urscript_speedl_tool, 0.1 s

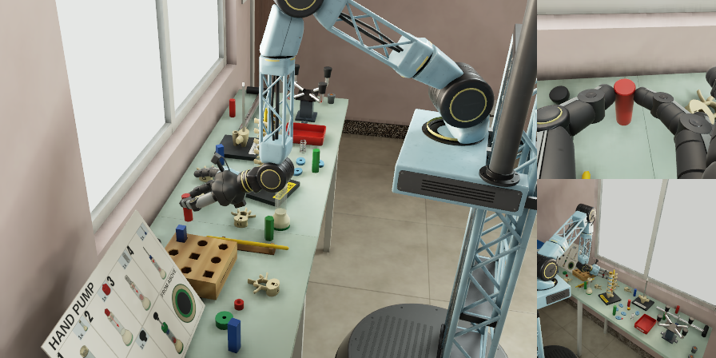R -205 909 1426, -85 45 26, 30 2 95, 19, tips 0 -24 176, 30 95 176, 0 18 178, -30 96 176. Camera 1815, 1 51 86, 100 -2 0

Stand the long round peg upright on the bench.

speedl(in_tool([-0.046, -0.006, 0.022, -0.04, 0.08, 0.02]), a=5)
rq_move(248)
set_thumb([0.000, -0.010, 0.003])
set_index([0.000, 0.000, 0.000])
set_middle([0.000, 0.017, 0.000])
set_ring([0.000, 0.000, 0.000])
